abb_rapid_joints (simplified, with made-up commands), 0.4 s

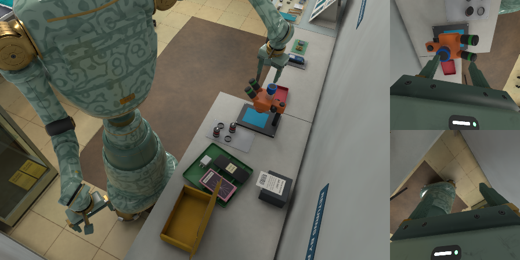R joints 6 -2 13 99 133 126 122, 365 -302 132, 0 0 -100, 0 -100 0, 110. L joints -2 88 -15 98 109 -83 -48, 338 544 296, 0 1 -100, -99 -16 0, 70. Torso joints 441. Base. Camera 813 -229 1093, -45 37 -81, 62 79 1
T_ROB_R: MoveAbsJ [6.1,-1.8,12.8,98.6,132.9,126.2,122.2], v10, fine, tool0;
T_ROB_R: g_MoveTo 110.0;
T_ROB_L: MoveAbsJ [-1.8,88.1,-15.2,97.5,108.8,-83.4,-48.1], v10, fine, tool0;
T_ROB_L: g_MoveTo 69.9;
Set_torso [440.9];
Set_base [0.0,0.0,0.0];

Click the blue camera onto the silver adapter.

T_ROB_R: MoveAbsJ [6.1,-1.8,12.8,98.6,132.9,126.3,122.2], v10, fine, tool0;
T_ROB_L: MoveAbsJ [-4.8,102.0,-23.8,104.2,113.1,-66.5,-51.7], v150, fine, tool0;
Set_base [0.1,0.0,0.0];
